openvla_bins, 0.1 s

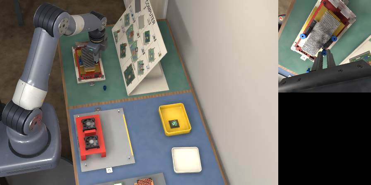R -190 -161 1829, -6 60 80, 40 -72 57, 14. Base. Camera 2269, 6 -59 -80

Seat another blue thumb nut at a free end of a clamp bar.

128 129 129 128 128 128 22 128 128 128
